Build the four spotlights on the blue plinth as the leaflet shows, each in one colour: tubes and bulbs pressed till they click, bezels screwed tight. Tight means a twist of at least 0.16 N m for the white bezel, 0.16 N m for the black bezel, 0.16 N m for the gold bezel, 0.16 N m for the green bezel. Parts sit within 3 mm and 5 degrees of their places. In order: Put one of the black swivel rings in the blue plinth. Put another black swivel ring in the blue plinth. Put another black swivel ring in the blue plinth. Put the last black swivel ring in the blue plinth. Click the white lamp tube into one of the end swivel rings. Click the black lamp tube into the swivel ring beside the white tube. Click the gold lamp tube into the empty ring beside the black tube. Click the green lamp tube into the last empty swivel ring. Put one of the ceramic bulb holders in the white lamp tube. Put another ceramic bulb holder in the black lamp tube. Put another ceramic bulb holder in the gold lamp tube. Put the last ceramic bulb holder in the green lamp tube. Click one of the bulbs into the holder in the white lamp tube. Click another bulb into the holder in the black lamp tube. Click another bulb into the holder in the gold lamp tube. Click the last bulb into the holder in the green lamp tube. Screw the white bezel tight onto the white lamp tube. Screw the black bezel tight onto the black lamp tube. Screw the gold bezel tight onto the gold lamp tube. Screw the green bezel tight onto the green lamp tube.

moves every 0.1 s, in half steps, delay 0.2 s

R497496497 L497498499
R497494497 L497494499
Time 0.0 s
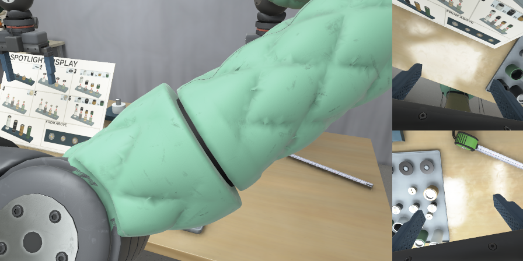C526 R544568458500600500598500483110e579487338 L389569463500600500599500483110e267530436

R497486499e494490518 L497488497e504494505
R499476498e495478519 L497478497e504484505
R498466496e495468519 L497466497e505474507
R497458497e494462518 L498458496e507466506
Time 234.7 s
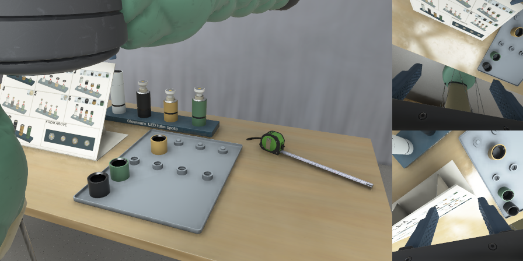C526 R432559490500600502579501439064e539503425 L388513463500600500599500483110e266474435

R514508366497434499500e544512466
R514512370497436499500e542516467
R513514373498438501500e540512466
R513532373498440501500e536526467 Le508512508
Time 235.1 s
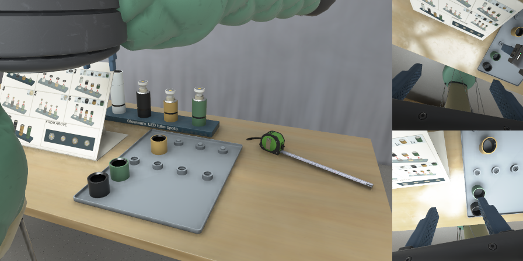C526 R436560461500600501599500484064e552504416 L388513463500600500599500483110e266474435

R514540379498440501500e531530470
R513560388497446499500e524544475
R511572408499456498500e516544480
R507596425498464501500e514554481
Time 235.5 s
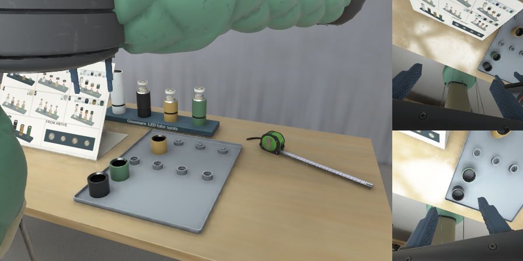C526 R438568435500600501596500528064e560508408 L388513463500600500599500483110e266474435

R503606462498482501500
R502614488
R500614496
R501600497
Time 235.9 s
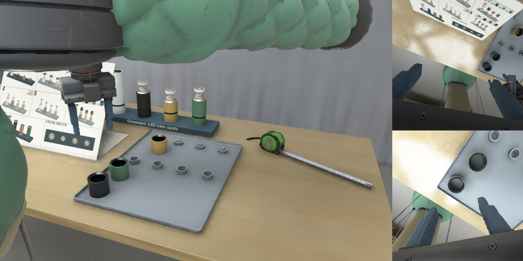C526 R439590423500600500588500548064e563519404 L388513463500600500599500483110e266474435

R501574497e494536496
R501546497e495522498
R501518497e497512499
hold
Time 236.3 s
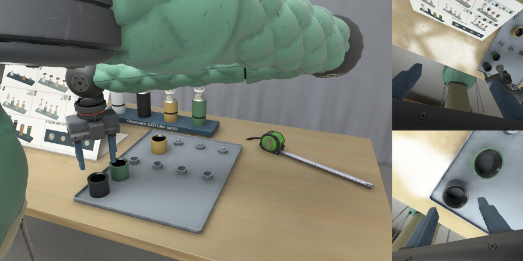C526 R439610423500600500588500548064e561531403 L388513463500600500598500483110e267474435

hold
hold
hold
R501502497
R499514498
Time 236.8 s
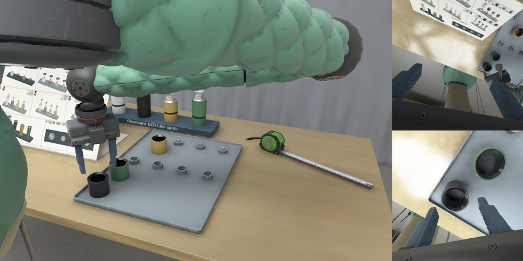C526 R439612423500600500588500548064e561533403 L388513463500600500599500483110e267474435

R497530497
R497544497
R498550496
R499538498
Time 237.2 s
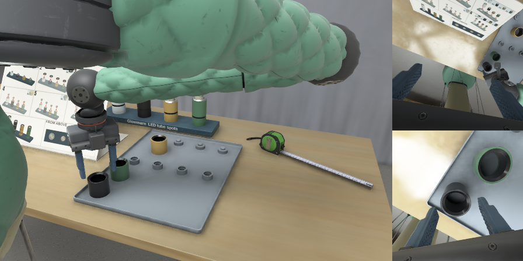C526 R439617423500600500588500548064e561535403 L388513463500600500599500483110e267474435

R498522496500498500476
R500510496
hold
hold
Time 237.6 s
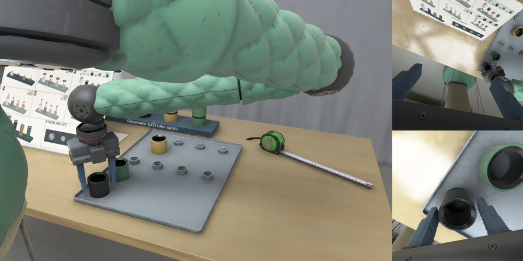C526 R438624423500600500587500548052e559540402 L388513463500600500599500483110e267474435

hold
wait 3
R501494497
R501486497
R501476497
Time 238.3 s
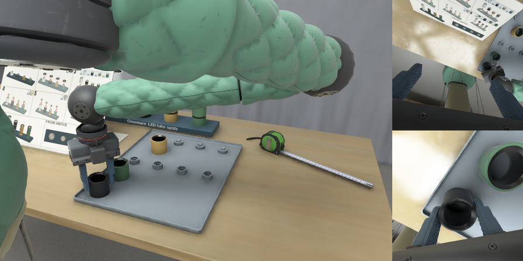C526 R438624423500600500587500548051e559540402 L388513463500600500599500483110e267474435

R501466497e502478506
R501454497e503472507
R501444497e504474505
R502438499e506472504
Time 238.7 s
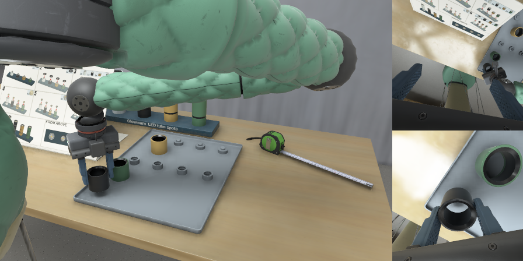C526 R438619423500600500587500549051e560538402 L388513463500600500599500483110e267474435

R499432498e505466507
R500428500e506458508
R502422499
R502414504500494500500
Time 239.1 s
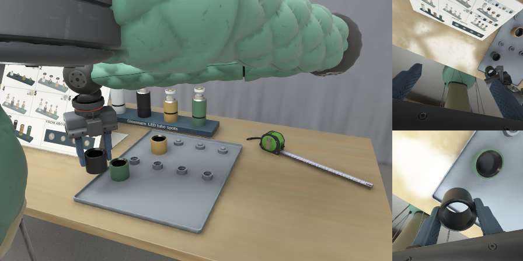C526 R438605423500600500588500548051e561531403 L388513463500600500599500483110e266474435

R504404529500476500500
R509398557500458500500
R511402582500442500500e497430512
R514414599500430500500e491434515
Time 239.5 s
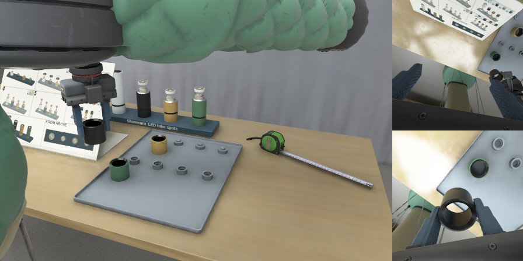C526 R439585427500600500581500559051e562520405 L388513463500600500599500483110e266474435

R514426609500422500500
R515438611502420499500
R514446614503416501500
R514454614503416501500e472478525
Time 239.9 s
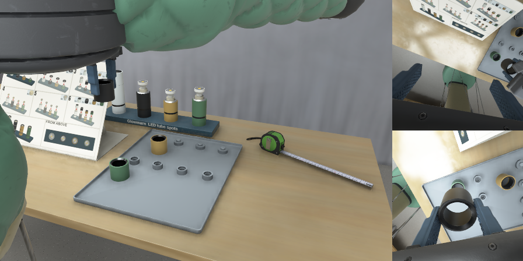C526 R442568450500600499538501592051e561505408 L388513463500600500599500483110e267474435

R515460616502416499500e467480529
R515460617502414499500e458490535
R516462615502416499500e458494533
R516464615504416500500e454488535
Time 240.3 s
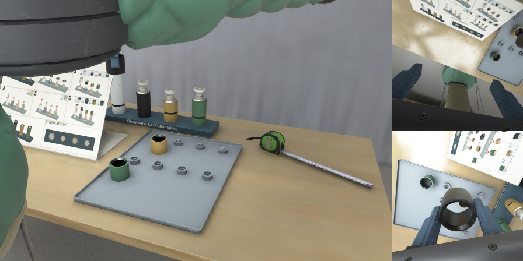C526 R445558476500600499475501597051e555499413 L388514463500600500599500483110e266474435

R515468611503418501500
R516464613502418499500
R515478611504418498500e436500543
R513488612504418500500e428504546
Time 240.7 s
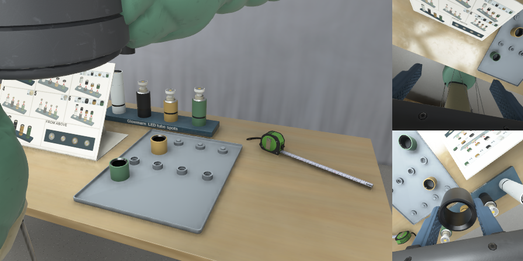C526 R448550502499600499422500563051e546496420 L388513463500600500599500483110e266474435

R515504611503418501500e422512546
R516528608502420499500
R514552594504432498500
R508578560504456498500
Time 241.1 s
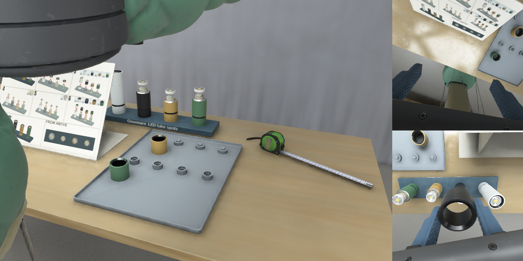C526 R450550528499600499400499505051e533495428 L388513463500600500599500483110e266474435

R507600525502478499500e458560518
R504610505502492499500e470558511
R503602497
R499578494
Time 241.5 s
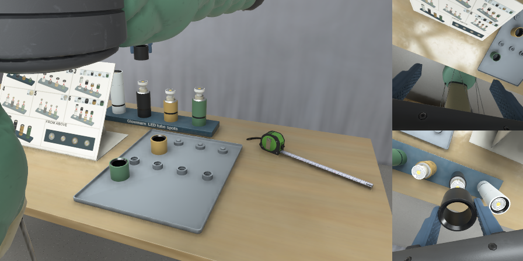C526 R452568540500600499403499476051e523504433 L388513463500600500599500483110e267474435

R498542496
R499518498
hold
R503496497
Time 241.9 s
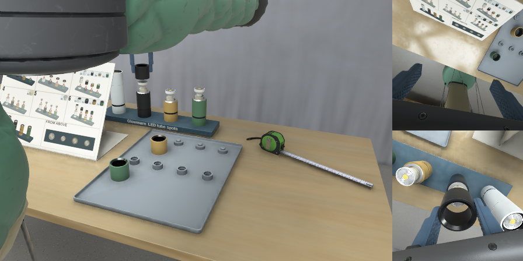C526 R452583540500600500403500476051e522512433 L388513463500600500599500483110e267474435

hold
hold
R501506497
R502516499
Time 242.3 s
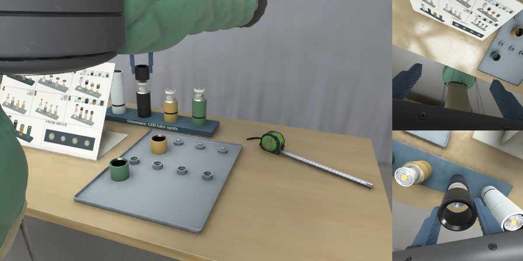C526 R452583540500600500403500476051e522513433 L388513463500600500599500483110e267474435

R502526499
R501530497
R500534496
R501530497
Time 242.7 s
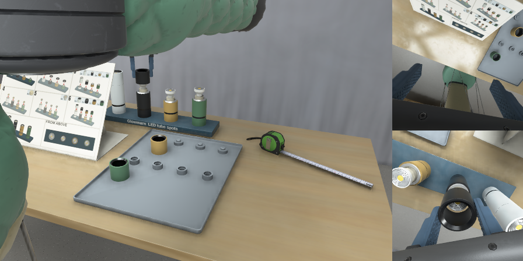C526 R452588540500600500403500476051e521515433 L388513463500600500599500483110e267474435

R501520497e473518507
R503512497e473510509
R503510497
R503508497502508499500
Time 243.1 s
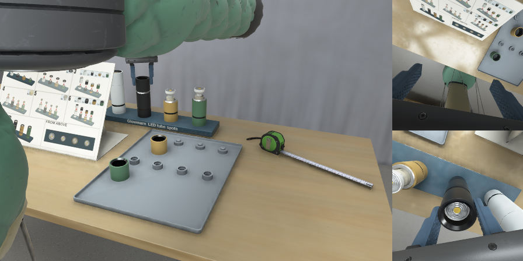C526 R452594540500600500403500476051e520519433 L388513463500600500599500483110e267474435

R503504497501544502500
R503506497500584500500
R503506497500602500500e477514508
R503506497501604502500
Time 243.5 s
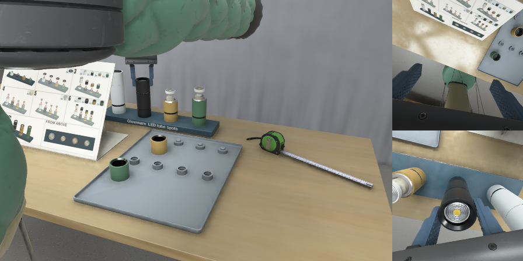C526 R452595540500600500400500500051e520519433 L388513463500600500599500483110e267474435

R503506497500606500500
R503506497500604500500e477516508
R503506497500606500500
R503506497500604500500
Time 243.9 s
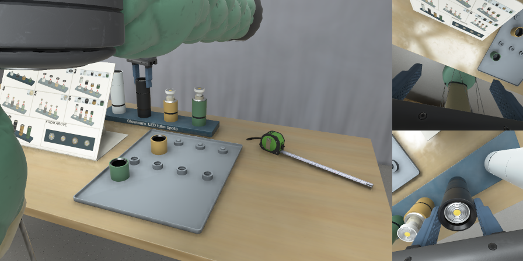C526 R452595540500600500429500571051e520520433 L388513463500600500599500483110e267474435

R502506495500606500500e479516507
R502506495500604500500
R502506495501606502500e483516505
R502506495501606502500
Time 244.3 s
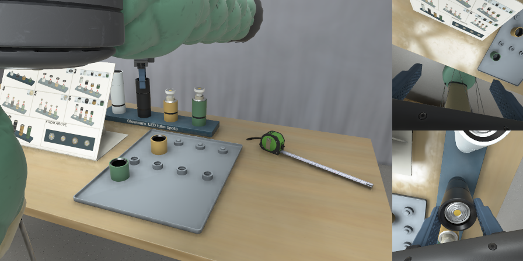C526 R452595540500600500500500600051e520521433 L388513463500600500599500483110e267474435

R501506497500604500500
R501506497500606500500e475514508
R501506497501604502500
R501506497500608500500
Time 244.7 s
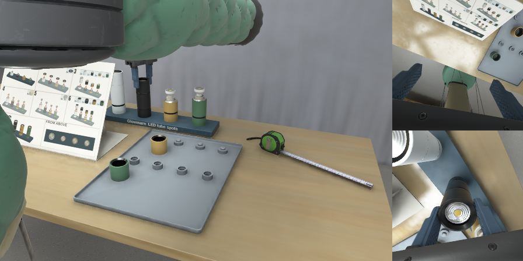C526 R452595539500600500572500570051e520522433 L388513463500600500599500483110e267474435

R501506497500604500500e478518505
R501506497501604502500
R501506497501604502500e479516507
R501504497501604502500
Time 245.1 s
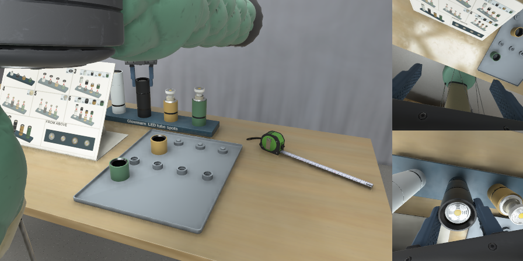C526 R452595539500600500600500497051e520523433 L388513463500600500599500483110e267474435

R502506499501606502500
R502506499501608502500e480518504
R504506498501606502500
R504506498501604502500
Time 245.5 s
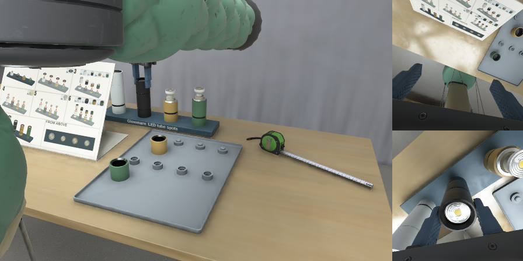C526 R451595539500600500567500426051e520525432 L388513463500600500599500483110e267474435

R504506498501604502500e479516507
R504504498501606502500
R504506498501606502500
R504506498500598500511e476518506
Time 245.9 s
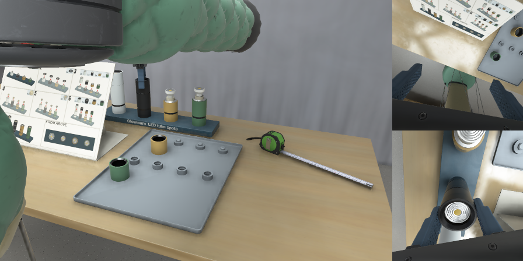C526 R451595540500600500494500400051e520526432 L388513463500600500599500483110e267474435

R503506497500562500500
hold
hold
R501496497500494500500
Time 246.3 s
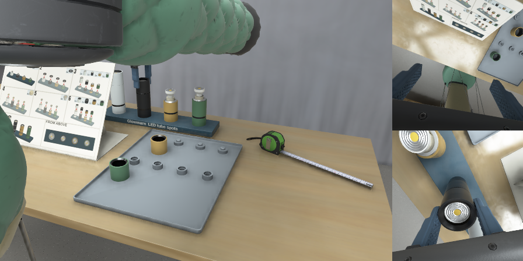C526 R451596540500600500442500419061e519527432 L388513463500600500599500483110e267474435

R503492497502458499500
R502494495503420501500e483500507
R502496495501404502500
R501496497500400500500e474500511
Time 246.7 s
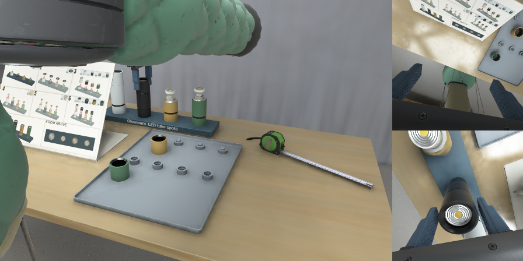C526 R452597540500600500461500408062e520528432 L388513463500600500599500483110e267474435

R501498497500400500500
R502496499500402500500e476496510
R503498497500402500500
R503496497500402500500
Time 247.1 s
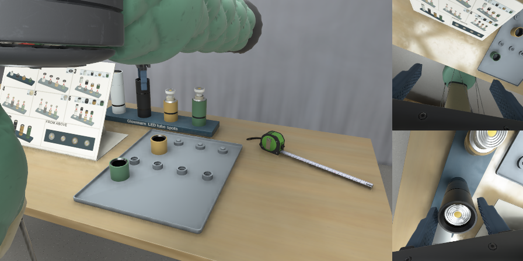C526 R452596540499600500536500407062e520526432 L388513463500600500599500483110e267474435

R503498497502398499500e478502509
R501496497502400499500
R501496497500398500500
R501496497500400500500e474500511
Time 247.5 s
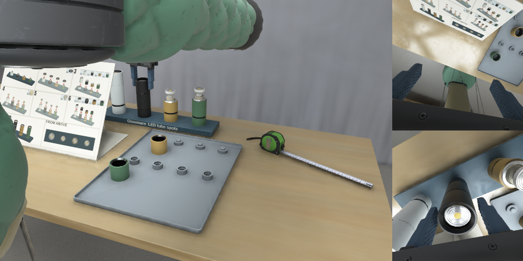C526 R452597540500600500590500457062e521525432 L388513463500600500599500483110e267474435

R501496497500402500500
R501494497500400500500
R500500496500398500500e477506508
R503498497502402499500
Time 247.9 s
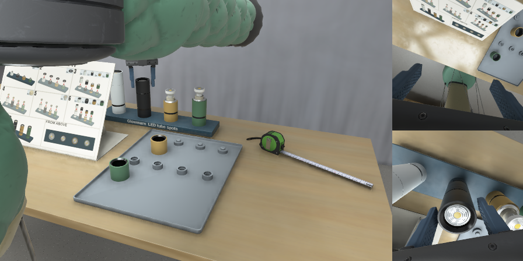C526 R452596540500600500595500532062e520523433 L388513463500600500599500483110e267473435

R503496497502402499500e478502509
R501496497500400500500
R501496497500400500500
R501498497500400500500e474504511
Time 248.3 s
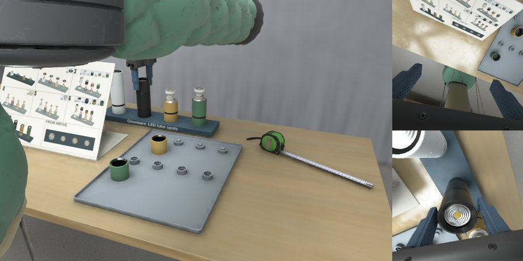C526 R452596540500600500546500589062e521522433 L388513463500600500599500483110e267473435

R503496497500402500500
R501496497500400500500
R501496497502400499500e476502510
R503496497502400499500
